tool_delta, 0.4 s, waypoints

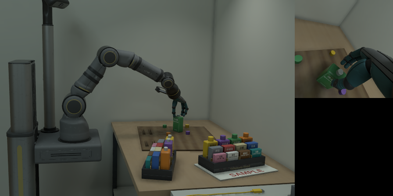R 169 371 1792, -4 100 8, 80 -1 60, 42, tips 13 12 105, 18 66 105, 3 67 106. Base. Camera 470, 0 16 99, 100 -2 0

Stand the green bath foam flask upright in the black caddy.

R499500513500500500501t500500500i500500500m500500500 B500500500
